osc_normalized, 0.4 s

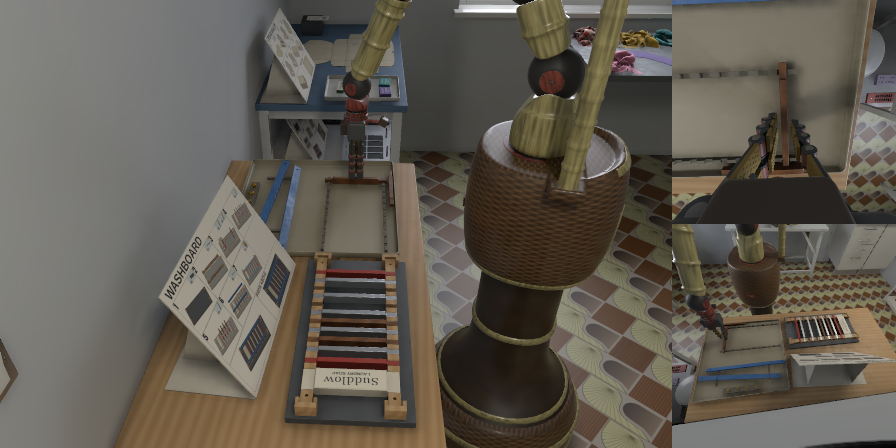R 545 -93 57, 0 0 -100, 25 -97 0, 20. Base. Camera 154 1376 950, 24 -77 -59, -96 -29 -1

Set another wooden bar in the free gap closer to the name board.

[0.007, -0.004, -0.072, 0.000, 0.000, 0.000, 0.69, 0.000, 0.000, 0.000]
